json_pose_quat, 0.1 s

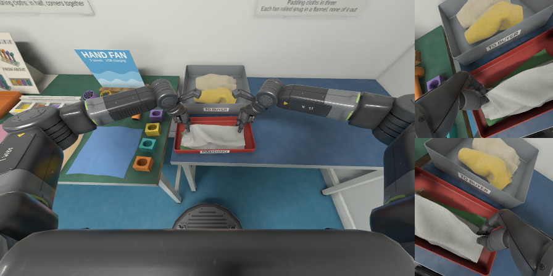R 472 -145 850, -40 21 -89, 91 0 -41, 0, tips 16 36 126, 24 49 125, 7 49 126, -10 43 56, -22 42 51. L 472 86 849, -39 -21 -90, -91 -4 41, 0, tips 15 -44 125, 25 -49 125, 6 -50 126, -10 -43 56, -22 -42 51. Base. Head 0 55. Camera 82 0 1378, 54 0 -84, 0 -100 0
{"right": {"position": [0.472, -0.145, 0.850], "rotation": [0.219, -0.702, -0.673, 0.075], "gripper": 0.000, "thumb": [0.016, 0.036, 0.126], "index": [0.024, 0.049, 0.125], "middle": [0.007, 0.049, 0.126], "ring": [-0.010, 0.043, 0.056], "little": [-0.022, 0.042, 0.051]}, "left": {"position": [0.472, 0.086, 0.849], "rotation": [0.214, 0.716, -0.660, -0.075], "gripper": 0.000, "thumb": [0.015, -0.044, 0.125], "index": [0.025, -0.049, 0.125], "middle": [0.006, -0.050, 0.126], "ring": [-0.010, -0.043, 0.056], "little": [-0.022, -0.042, 0.051]}, "base": [0.000, 0.000, 0.000], "head": [0.001, 0.961]}

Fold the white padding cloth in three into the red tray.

{"right": {"position": [0.478, -0.145, 0.841], "rotation": [0.231, -0.701, -0.669, 0.088], "thumb": [0.020, 0.079, 0.103], "index": [0.018, 0.032, 0.115], "middle": [0.003, 0.029, 0.113], "ring": [-0.011, 0.043, 0.056], "little": [-0.022, 0.041, 0.051]}, "left": {"position": [0.476, 0.087, 0.841], "rotation": [0.230, 0.707, -0.663, -0.089], "thumb": [0.021, -0.083, 0.102], "index": [0.017, -0.031, 0.116], "middle": [0.004, -0.032, 0.114], "ring": [-0.011, -0.043, 0.056]}, "head": [0.001, 0.959]}
